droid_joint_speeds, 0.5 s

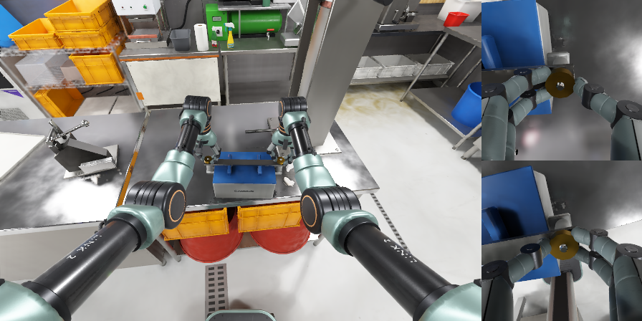R joints 49 -9 53 -6 -102 104, 649 -156 162, 0 0 -100, -16 -99 0, 20, tips 0 -18 145, 12 18 146, -12 19 146. L joints 52 -11 48 -7 -100 -90, 655 129 161, 0 0 -100, 13 99 0, 20, tips 0 19 145, 12 -19 146, -12 -16 146. Torso joints 844. Base. Head 0 49. Camera 136 0 752, 65 0 -76, 0 -100 0

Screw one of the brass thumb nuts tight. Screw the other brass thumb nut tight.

[0.01, 0.00, -0.01, 0.01, 0.00, 0.40, 0.96, 0.000, 0.000, 0.000, 0.000, 0.000, 0.000, 0.000, 0.000, 0.000, 0.00, 0.00, 0.00, 0.00, 0.00, -0.41, 0.96, 0.000, 0.000, 0.000, 0.000, 0.000, 0.000, 0.000, 0.000, 0.000, 0.000, 0.000, 0.000, 0.000, 0.00, 0.00]
